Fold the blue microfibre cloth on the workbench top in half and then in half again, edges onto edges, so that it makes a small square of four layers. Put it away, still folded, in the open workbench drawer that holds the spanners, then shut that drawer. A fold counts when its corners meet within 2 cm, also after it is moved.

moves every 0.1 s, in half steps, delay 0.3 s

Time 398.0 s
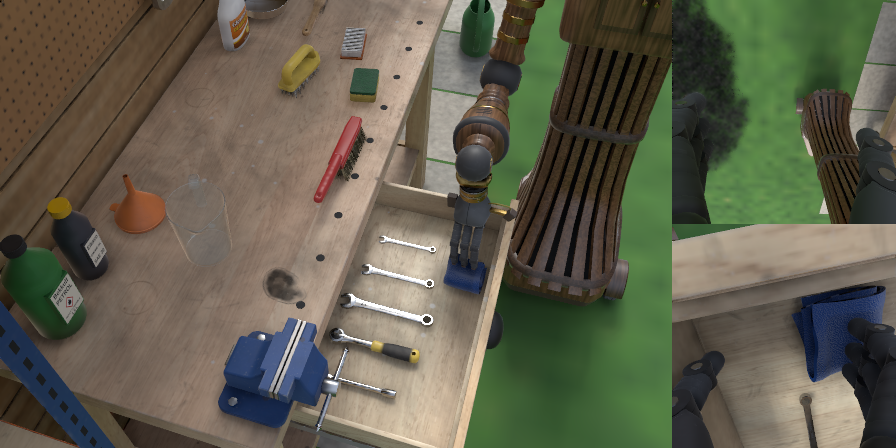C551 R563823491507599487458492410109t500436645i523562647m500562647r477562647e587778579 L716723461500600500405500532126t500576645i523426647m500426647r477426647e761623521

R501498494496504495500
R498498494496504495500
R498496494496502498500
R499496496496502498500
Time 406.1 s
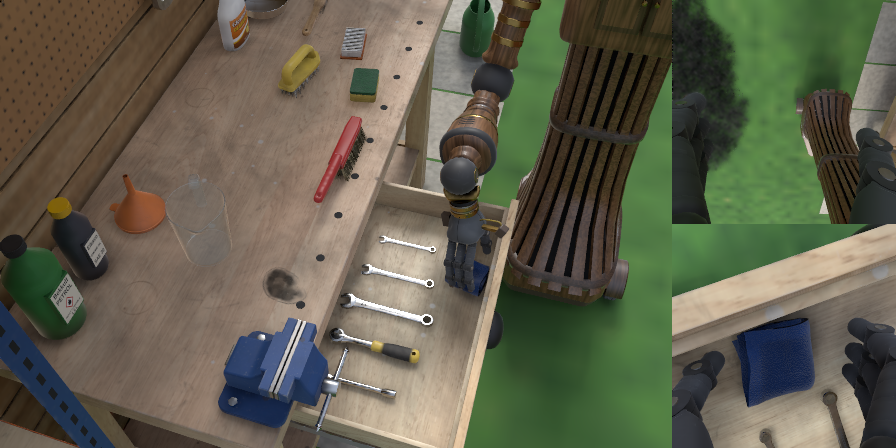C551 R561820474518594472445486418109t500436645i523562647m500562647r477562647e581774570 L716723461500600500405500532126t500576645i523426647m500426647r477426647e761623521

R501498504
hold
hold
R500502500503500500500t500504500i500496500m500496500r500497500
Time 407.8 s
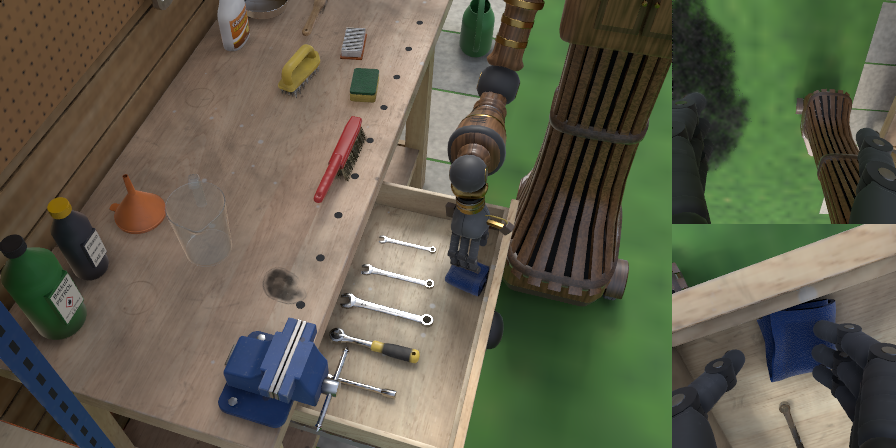C551 R562819480512598487446495416058t500456645i523534647m500532647r477533647e584774567 L716723461500600500405500532126t500576645i523426647m500426647r477426647e761623521

R501502502504500502500t500502500i500499500m500499500r500499500
R501502502502500503500t500512498i500495499m500496499r500496499
R501500502504500505500t500499501i500504501m500504501r500504501
R501500502505500504500t500499501
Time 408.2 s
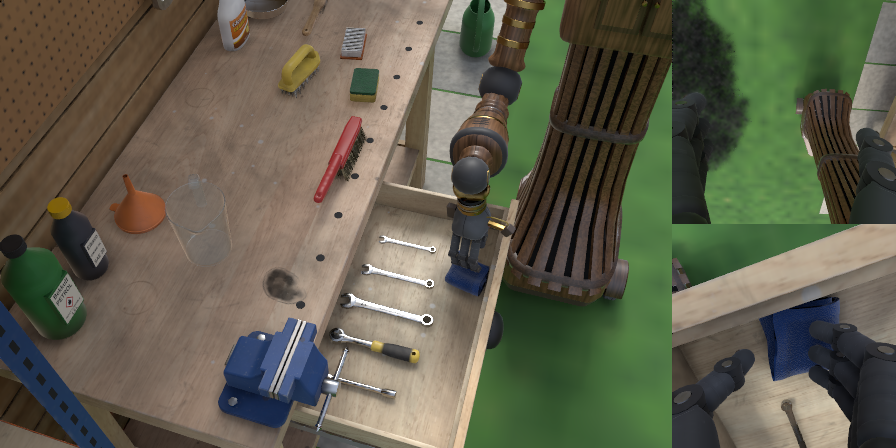C551 R562819480511599490446497416046t500465644i523529646m500528646r477529646e584774566 L716723461500600500405500532126t500576645i523426647m500426647r477426647e761623521

R500500500504500502500
R500502500504500502500
R501502502504500502500
hold
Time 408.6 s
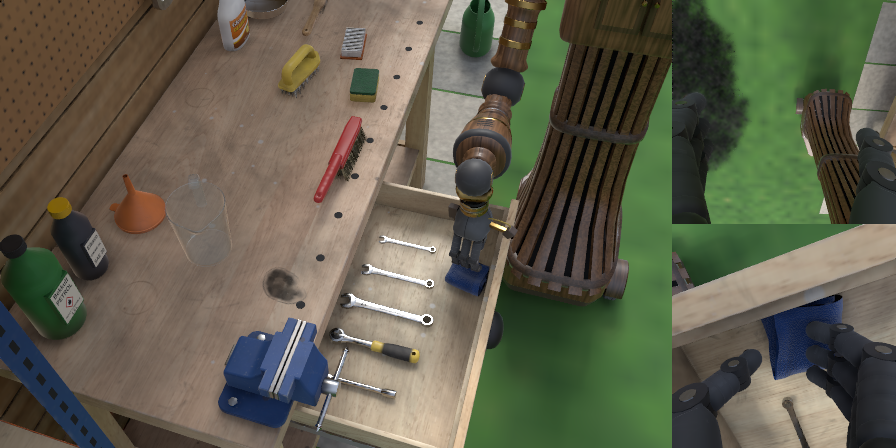C551 R562820481509599492446498416039t500471644i523528646m500527646r477527646e586774565 L716723461500600500405500532126t500576645i523426647m500426647r477426647e761623521

R500500503501500502500
hold
R500500500
hold
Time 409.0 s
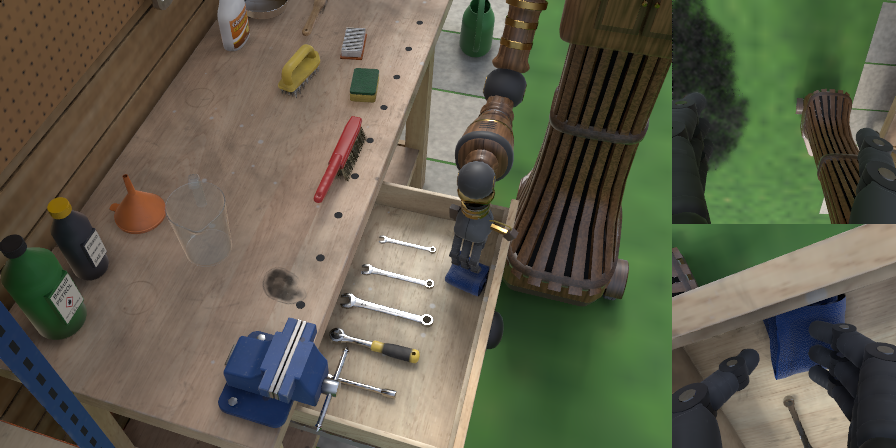C551 R562820481507600495446500416044t500468645i523530647m500530647r477530647e587773564 L716723461500600500405500532126t500576645i523426647m500426647r477426647e761623521

hold
R500506500501500502500
R501514502503500500500
R501518502503500500500
R500518500504500502500
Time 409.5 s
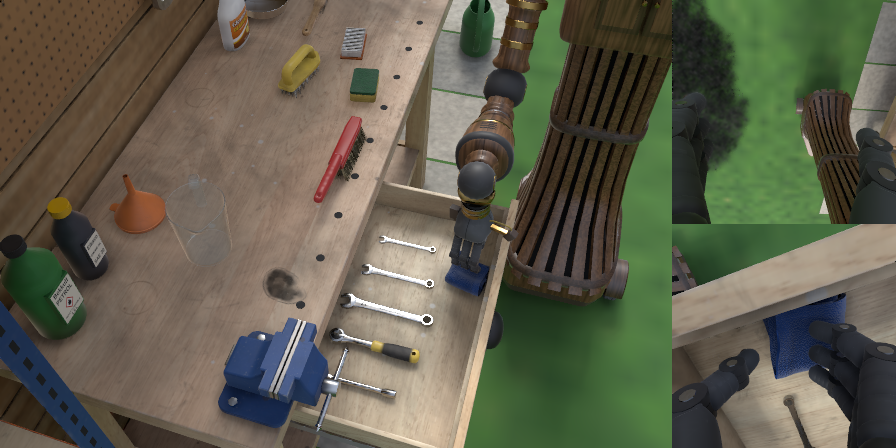C551 R562820481507600496446500416044t500468645i523530647m500530647r477530647e587773563 L716723461500600500405500532126t500576645i523426647m500426647r477426647e761623521

R500518500
R503518500503500500500
R501518502503500500500
R500514500
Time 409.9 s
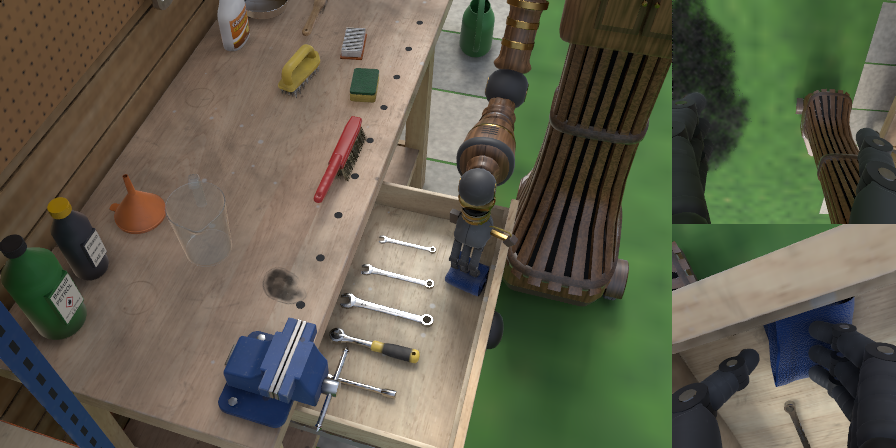C551 R562824481506600499446502416044t500468645i523530647m500530647r477530647e588773563 L716723461500600500405500532126t500576645i523426647m500426647r477426647e761623521

R500508500501500502500
hold
hold
R496500505500498500500r500501500
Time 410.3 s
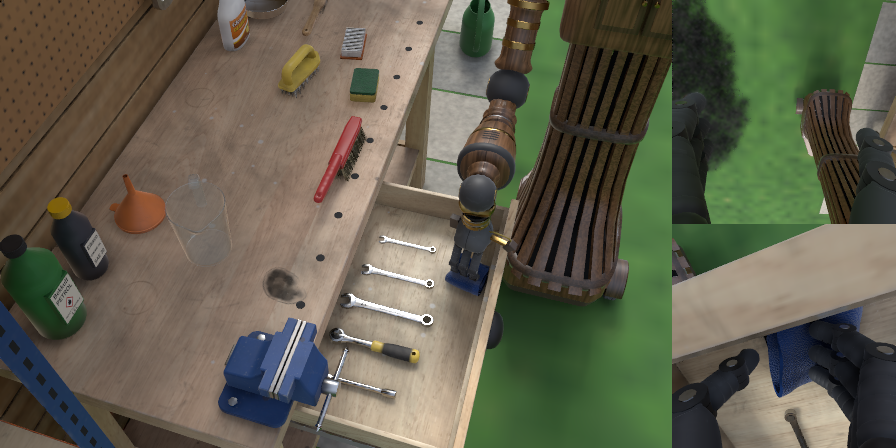C551 R562828481505600500446503416044t500468645i523530647m500530647r477530647e588773562 L716723461500600500405500532126t500576645i523426647m500426647r477426647e761623521

R490502510
R487502512500498497500
R488500514500498497500m500501500
R489500513499496498500r500501500
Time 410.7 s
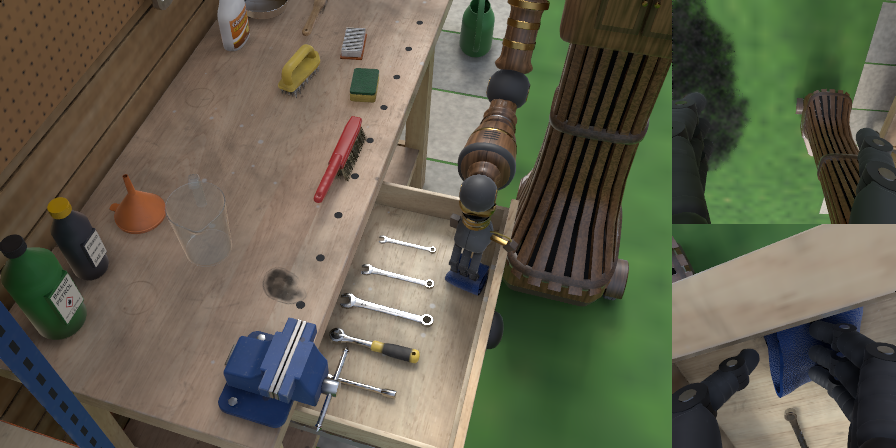C551 R562828482504600500447502415044t500468645i523530647m500530647r477530647e588773562 L716723461500600500405500532126t500576645i523426647m500426647r477426647e761623521

R489502513
R488502511499498498500i500499500
R490502510500498497500
hold
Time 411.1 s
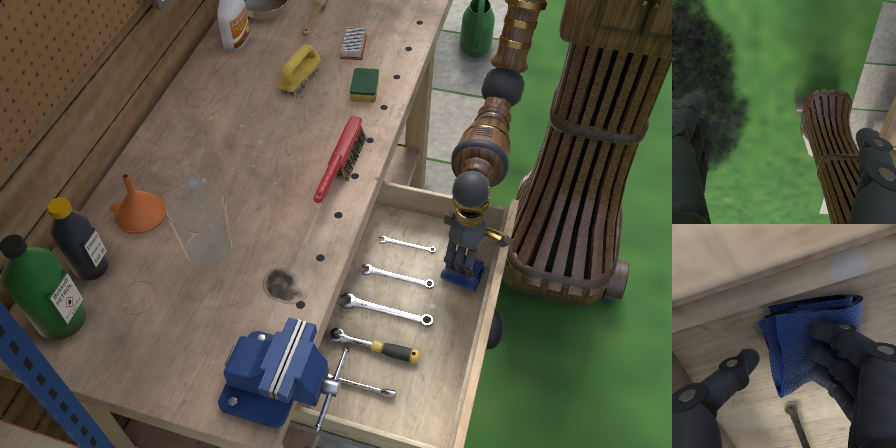C551 R559828484506600500449502414044t500468645i523530647m500530647r477530647e586773564 L716723461500600500405500532126t500576645i523426647m500426647r477426647e761623521

hold
R498500501i500500499
hold
Rt500510500i500491500m500491500r500490500
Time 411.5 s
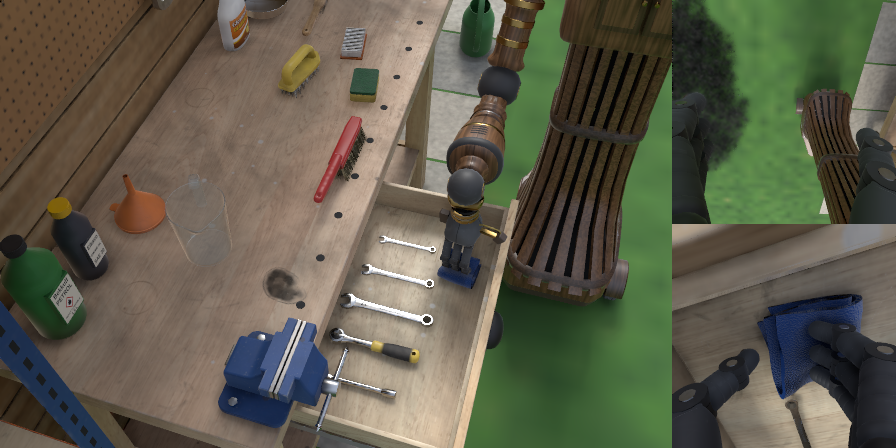C551 R558828486507600500450503413044t500468645i523530647m500530646r477531646e584774566 L716723461500600500405500532126t500576645i523426647m500426647r477426647e761623521

Rt500514500i500490501m500490501r500490501
Ri500490501m500489501r500489501
Ri500491500m500491500r500491500
hold
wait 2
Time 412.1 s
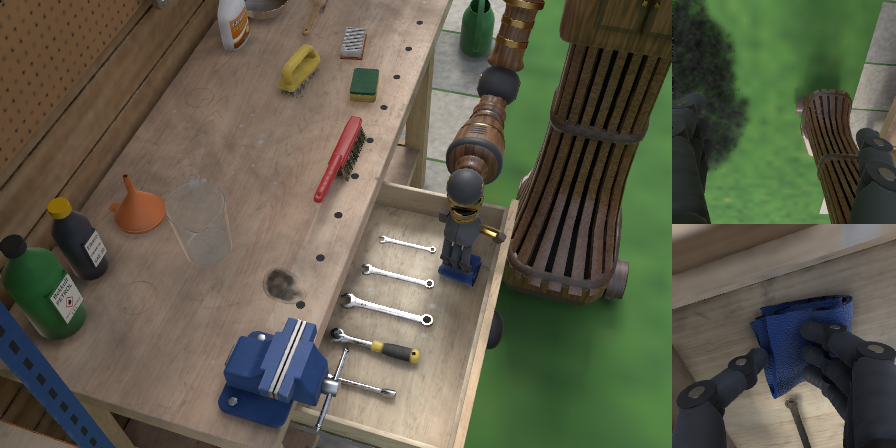C551 R557828486507600500450503413026t500478645i523522647m500522647r477523647e584774566 L716723461500600500405500532126t500576645i523426647m500426647r477426647e761623521

hold
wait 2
R501494502
R501488502
R500486500
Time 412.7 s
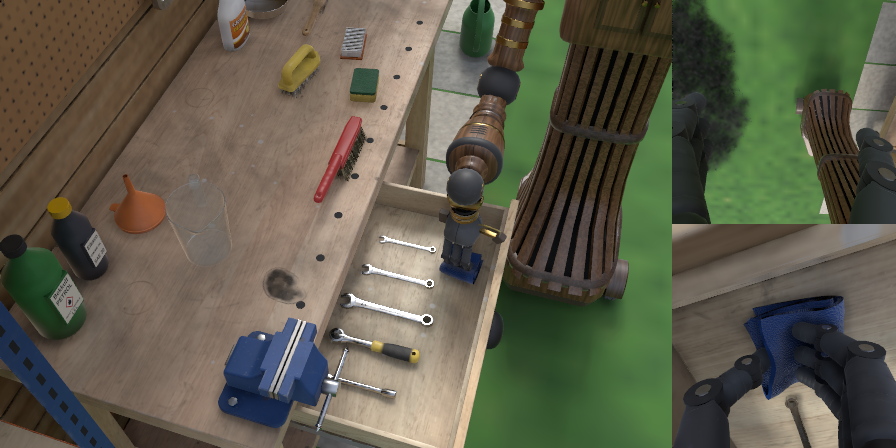C551 R558828486507600500450503413017t500482645i523516647m500517647r477517647e584774566 L716723461500600500405500532126t500576645i523426647m500426647r477426647e761623521

R499484498
hold
R500496500
hold
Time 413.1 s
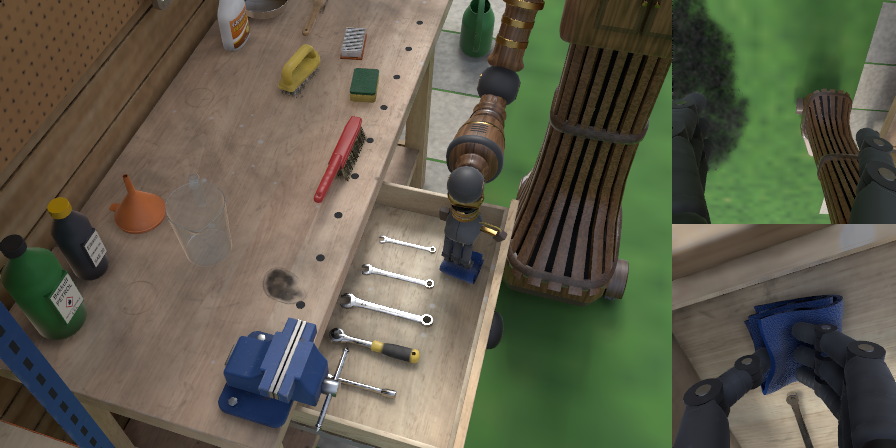C551 R558826486507600500450503413017t500482645i523516647m500516647r477517647e584774566 L716723461500600500405500532126t500576645i523426647m500426647r477426647e761623521

hold
Rt500505500i500495500m500494500r500495500
R500500500
Rt500505500i500495500r500494500
Rt500505500i500495500m500494500r500494500
Rt500505500i500495500m500494500r500494500
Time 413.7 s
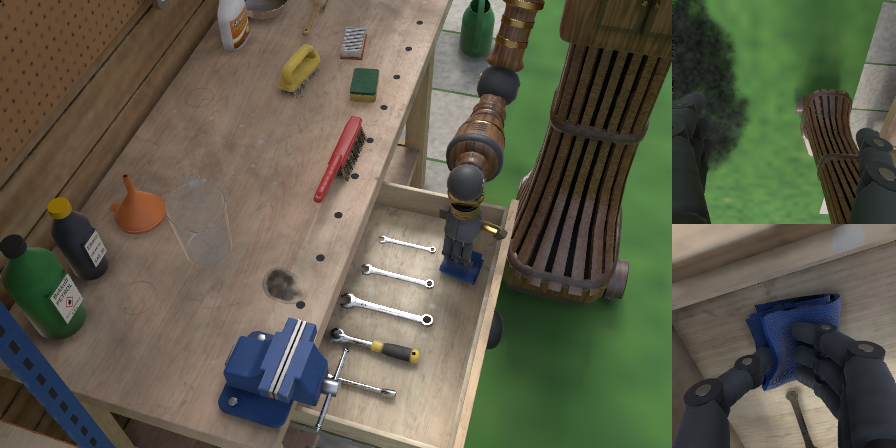C551 R558825486507600500450503413016t500482645i523516647m500516647r477516647e583774566 L716723461500600500405500532126t500576645i523426647m500426647r477426647e761623521

Rt500505500i500495500m500494500r500494500
Rt500506500i500494500m500494500r500494500
Ri500494500m500492499r500494500
Rt500503499i500494500m500496499r500494500
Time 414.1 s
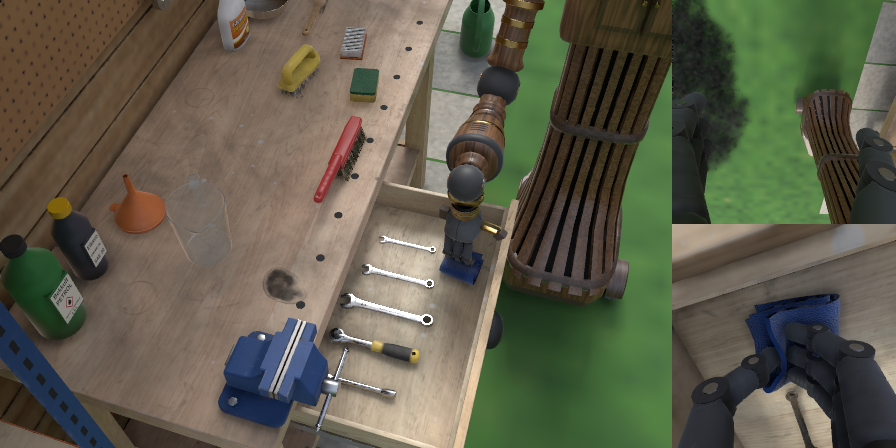C551 R558825486507600500450503413003t500488645i523509647m500509647r477509647e583774566 L716723461500600500405500532126t500576645i523426647m500426647r477426647e761623521

Rt500506497i500498499m500494497r500498499
Rt500510496i500497498m500491496r500497498
Rt500512495m500490496r500497498
hold
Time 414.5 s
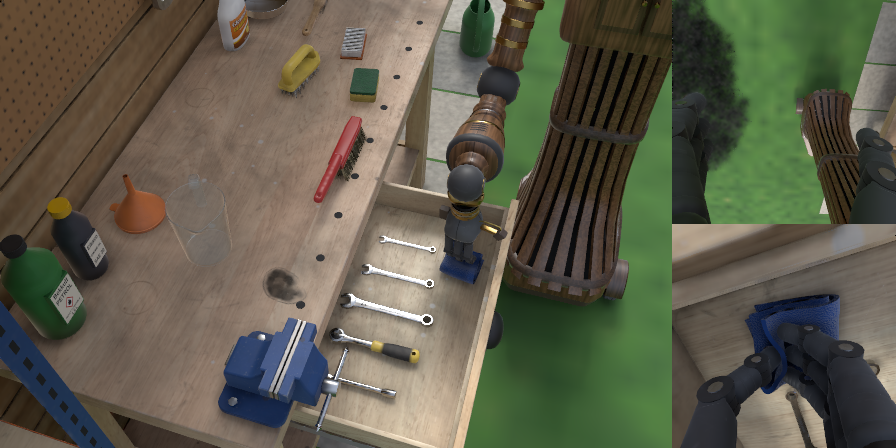C551 R558825486507600500450503413002t500489647i523503647m500508649r477503647e583774566 L716723461500600500405500532126t500576645i523426647m500426647r477426647e761623521

hold
hold
Ri500502500r500502500
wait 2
Ri500502500r500502500
Ri500502500r500502500
hold
Ri500502500r500502500
Ri500502500r500502500
Ri500503501
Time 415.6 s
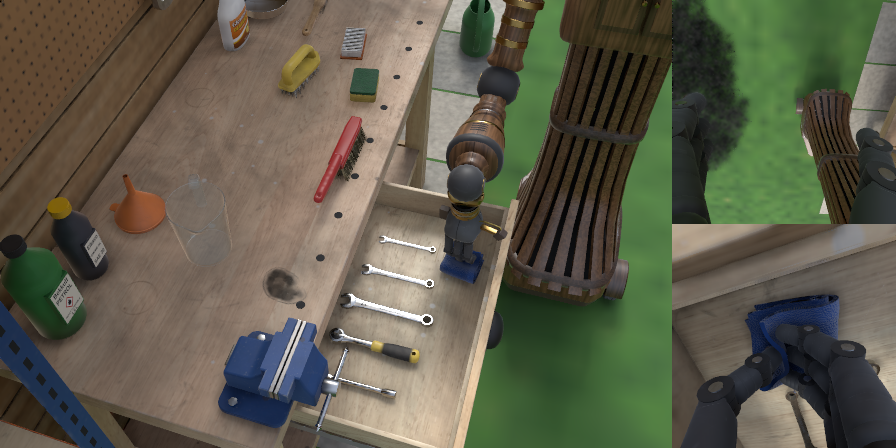C551 R558825486507600500450503413001t500490646i523503645m500509649r477502645e583774566 L716723461500600500405500532126t500576645i523426647m500426647r477426647e761623521

Rr500502500
Ri500503501r500502500
Rr500502500
Ri500502500r500503500
R502500503498498501500i500502500r500503501
R502500506i500503500r500503501
R503500508498498501500r500504501
R501500509498496501500
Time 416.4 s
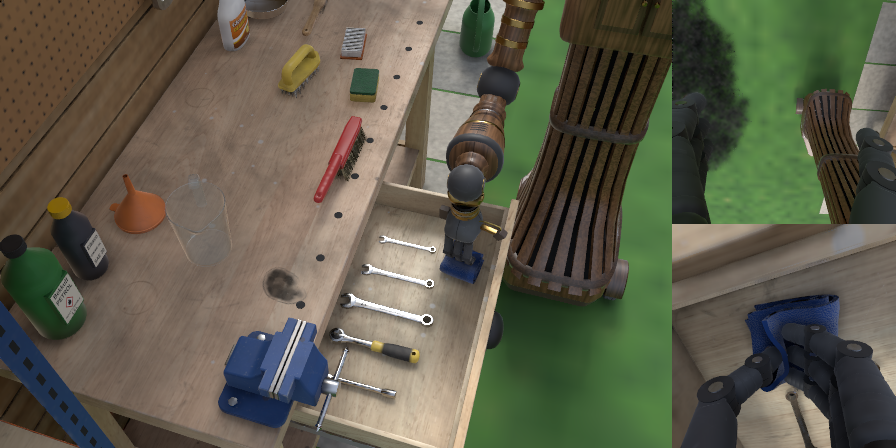C551 R558825486507600500450503413001t500490646i523508646m500509649r477506645e583774566 L716723461500600500405500532126t500576645i523426647m500426647r477426647e761623521

R503502508498496501500
R502502506498498501500
R502500506498498501500i500501500r500501500
R500500507498496501500
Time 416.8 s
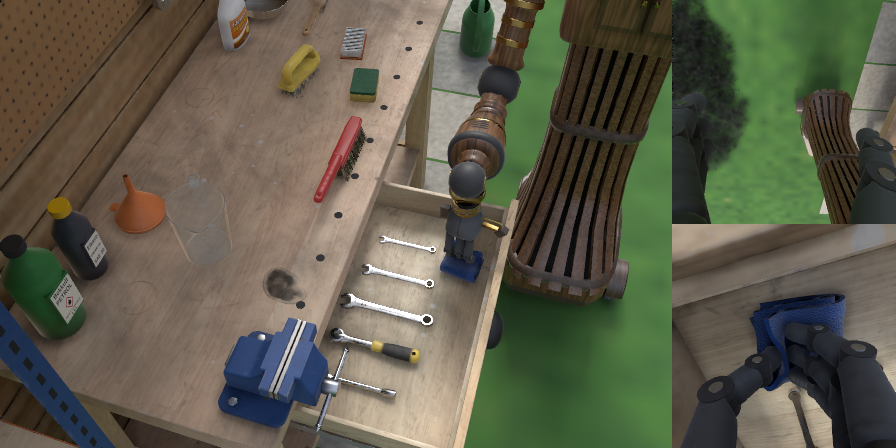C551 R558825487506600499452502412001t500490646i523510646m500509649r477510646e584774568 L716723461500600500405500532126t500576645i523426647m500426647r477426647e761623521

R500500507
R502500506497498500500
R502500506496498501500
R502500506498496501500
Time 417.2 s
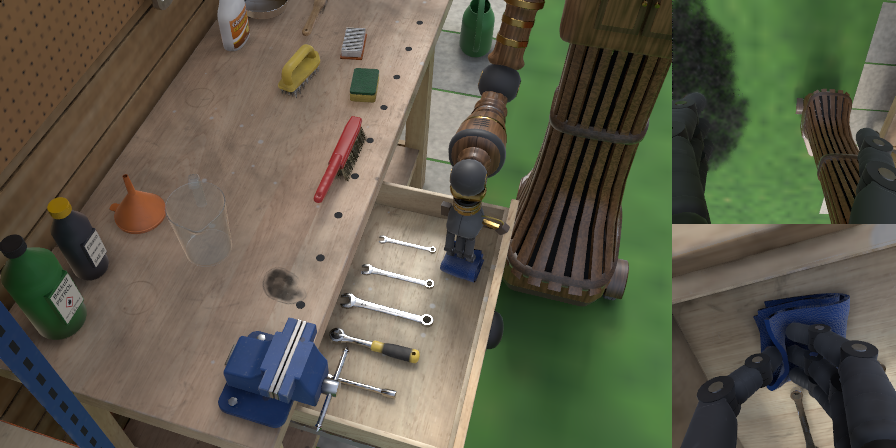C551 R558825489505600497454500411001t500490646i523511646m500509649r477511646e585775570 L716723461500600500405500532126t500576645i523426647m500426647r477426647e761623521

hold
R501500502500500500500
hold
hold
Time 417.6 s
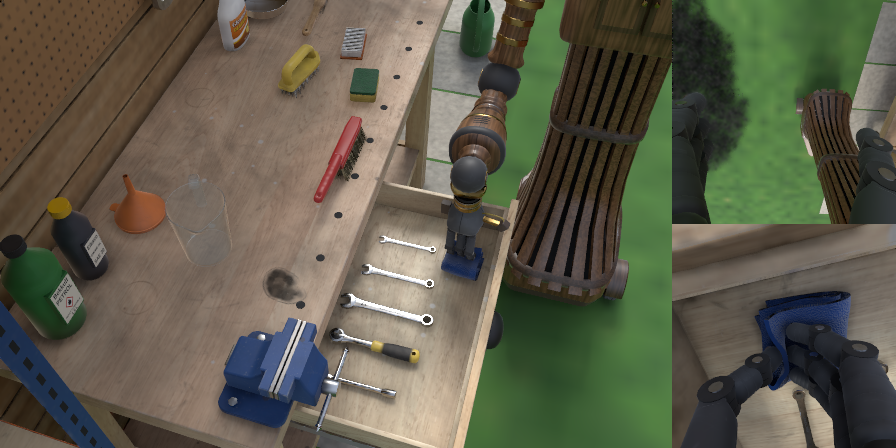C551 R559826490504600496456498410001t500490646i523511646m500509649r477511646e585776572 L716723461500600500405500532126t500576645i523426647m500426647r477426647e761623521

R501502502498500501500
R502506503
R502508503498500501500
R501508504498500501500
R501508504496500501500
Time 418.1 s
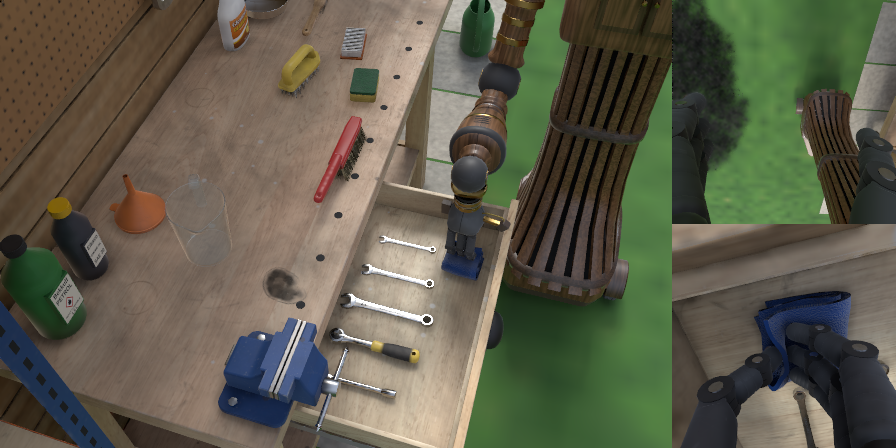C551 R559826490504600495456497410001t500490646i523511646m500509649r477511646e585776573 L716723461500600500405500532126t500576645i523426647m500426647r477426647e761623521

R501508504
hold
hold
hold
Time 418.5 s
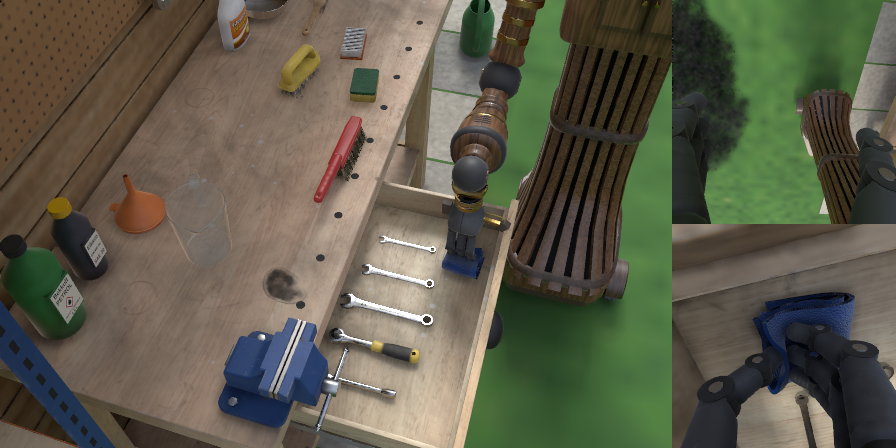C551 R559828491503600493456495410001t500490646i523511646m500509649r477511646e586777575 L716723461500600500405500532126t500576645i523426647m500426647r477426647e761623521

hold
R505502496500502500500
R510502493500504500500
R511502492500504500500
R511502492500504500500
R513502491500504500500
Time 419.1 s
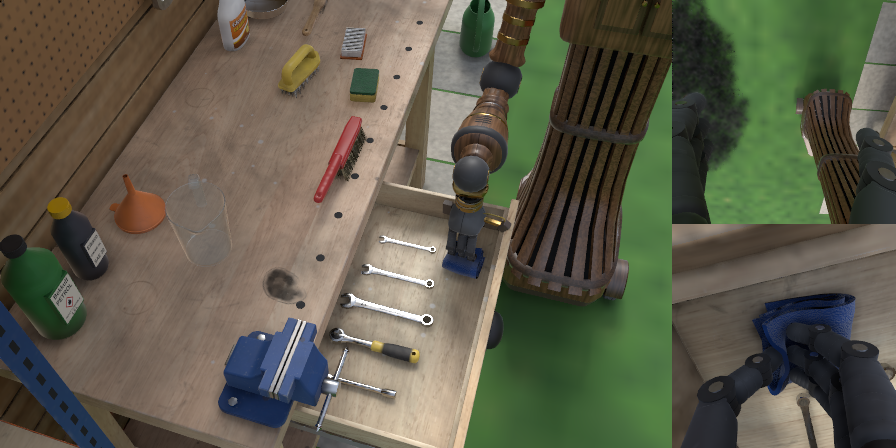C551 R560828490503600493455495411001t500490646i523511646m500509649r477511646e587777575 L716723461500600500405500532126t500576645i523426647m500426647r477426647e761623521

R513502491502504499500
R511502492502504499500
R510502493500504500500
hold
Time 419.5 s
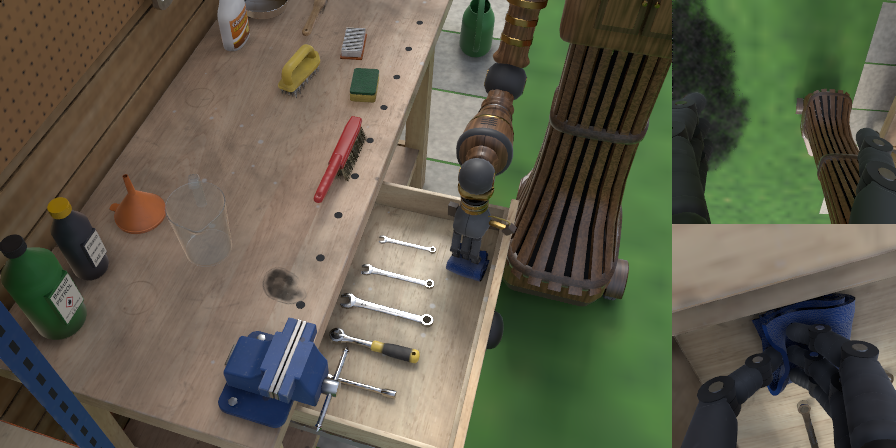C551 R562828489503600492452495412001t500490646i523511646m500509649r477511646e589777574 L716723461500600500405500532126t500576645i523426647m500426647r477426647e761623521

R503500498
hold
hold
hold
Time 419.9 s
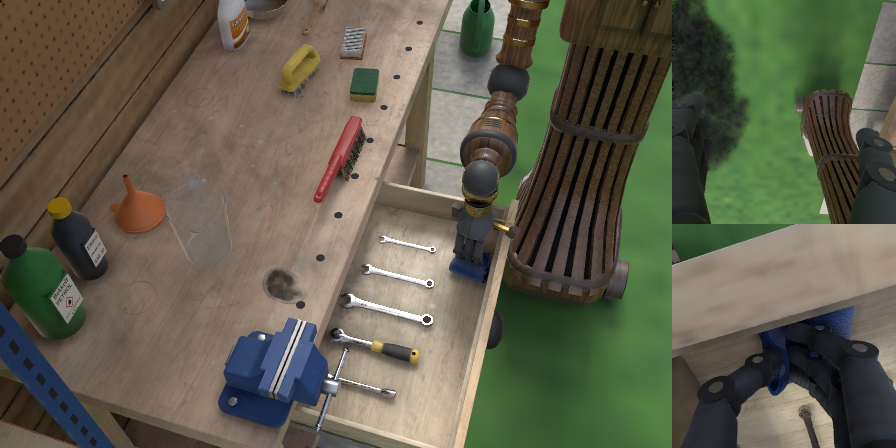C551 R564828488502600493450495413001t500490646i523511646m500509649r477511646e591777572 L716723461500600500405500532126t500576645i523426647m500426647r477426647e761623521

Rt500501498i500499500m500499497r500499500
Rt500488498i500507500m500510497r500508500
Rt500480497i500513500m500518496r500516500
Rt500478498m500520497r500518500
Rt500488500i500511500m500518498r500516500
Rt500497501i500505500m500508500r500511500
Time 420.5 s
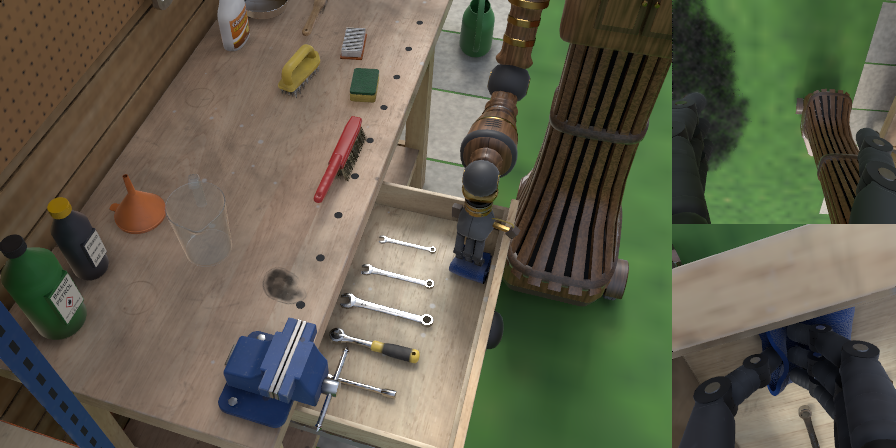C551 R564828487503600493450495413008t500487645i523513646m500512646r477513646e591777572 L716723461500600500405500532126t500576645i523426647m500426647r477426647e761623521

Rt500502501i500502500m500499502
Ri500500501m500495503r500503501
Rm500494502r500501501
Rr500499501
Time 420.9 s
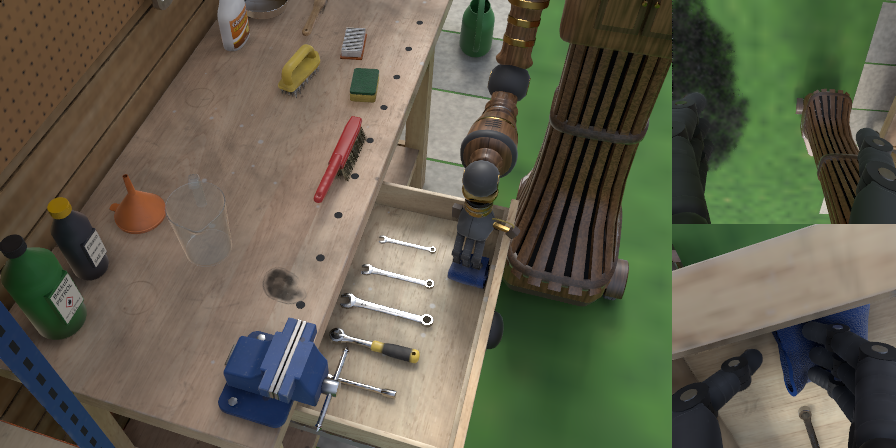C551 R564828487503600493450495413041t500472644i523525646m500530644r477530646e591777572 L716723461500600500405500532126t500576645i523426647m500426647r477426647e761623521

Rm500496500r500497501
Rm500497500r500497501
Rm500497500r500496501
Rr500496500
R501502502r500495500
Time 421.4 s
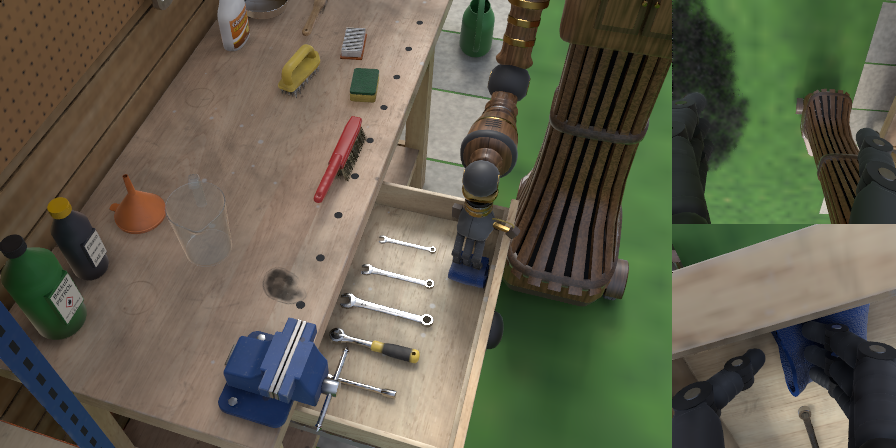C551 R564828487503600493450495413033t500474645i523524647m500525647r477530647e591777572 L716723461500600500405500532126t500576645i523426647m500426647r477426647e761623521

R502502503
R502500506r500496499
R503500508i500500499
R503502508m500500499
R505502506
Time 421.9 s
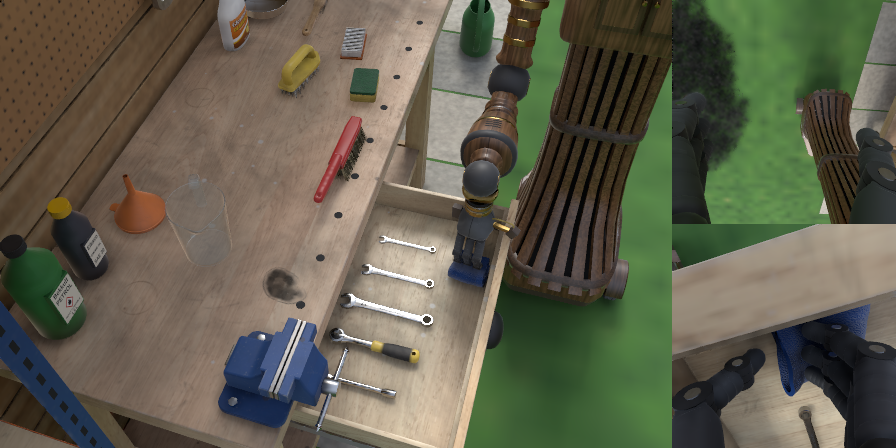C551 R564828487502600492450495413032t500474645i523524647m500523647r477525647e591777572 L716723461500600500405500532126t500576645i523426647m500426647r477426647e761623521

R504500505
R504500505i500500501m500501500
R502500506
R502500506
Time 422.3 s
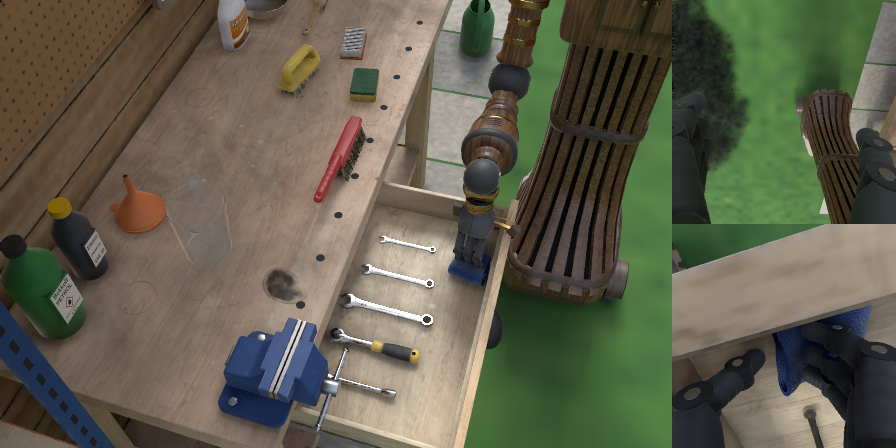C551 R565828489502600492450495413031t500474645i523524646m500523646r477523646e592777574 L716723461500600500405500532126t500576645i523426647m500426647r477426647e761623521

Rm500501501
R502500503
Rm500501500r500500501
R501498502m500501500r500500501
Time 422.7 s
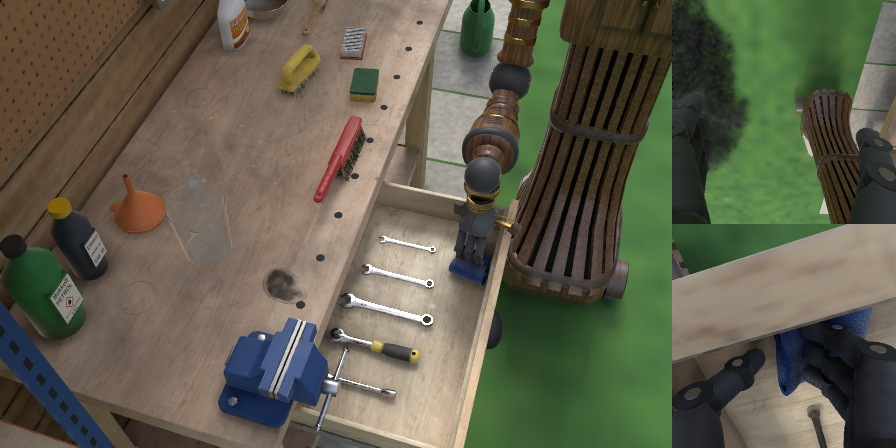C551 R565828490503600493450495413032t500474645i523525647m500523646r477523646e592778575 L716723461500600500405500532126t500576645i523426647m500426647r477426647e761623521

R501494502i500499499r500500501
R501488502r500500499
R500484500r500500499
R500480500
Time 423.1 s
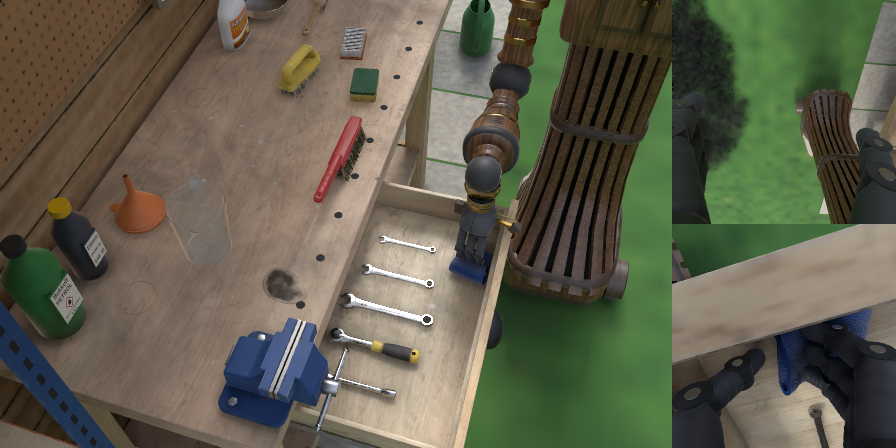C551 R566828490503600493450495413032t500474645i523525647m500524647r477524647e592778575 L716723461500600500405500532126t500576645i523426647m500426647r477426647e761623521

R498476501
R498474501
R499472498
R497478500499498498500
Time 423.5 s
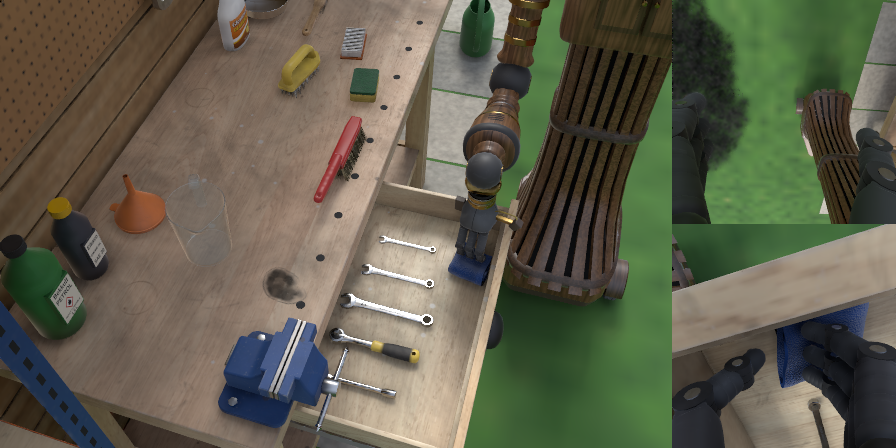C551 R566825490503600493450495413033t500474645i523524646m500525647r477524646e592778575 L716723461500600500405500532126t500576645i523426647m500426647r477426647e761623521

R493486500496496495500
R490490500495496494500
R489490498494496495500
R489490498494494495500
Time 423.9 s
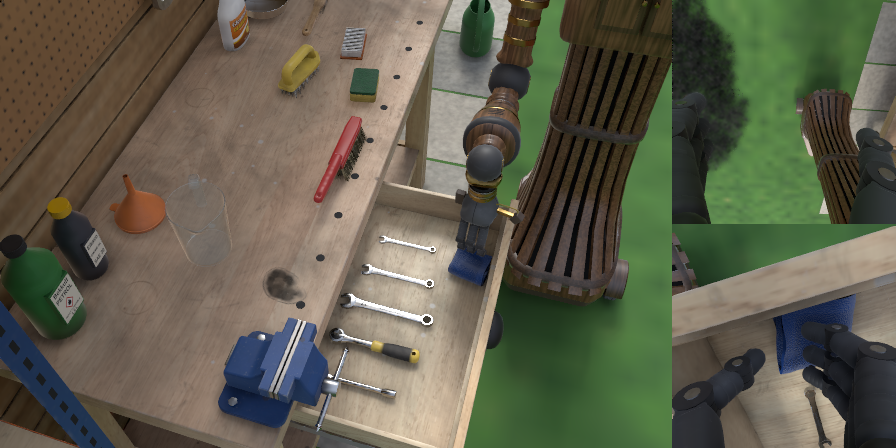C551 R565820490503600492451495413033t500474645i523524646m500525647r477524646e591777575 L716723461500600500405500532126t500576645i523426647m500426647r477426647e761623521

R490492500495494494500
R490492500495496494500
R490492500496498495500
R494496499498498497500
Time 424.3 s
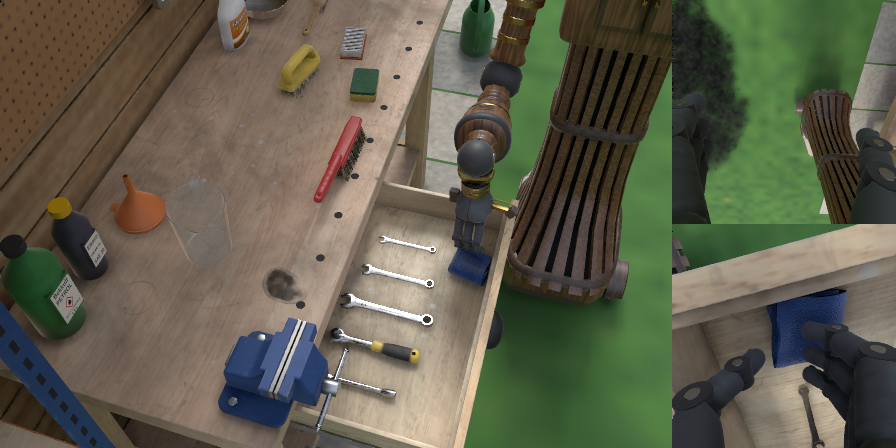C551 R564818490507599489453493412033t500474645i523524646m500525647r477524646e586777576 L716723461500600500405500532126t500576645i523426647m500426647r477426647e761623521

hold
hold
hold
R493494493500498503500
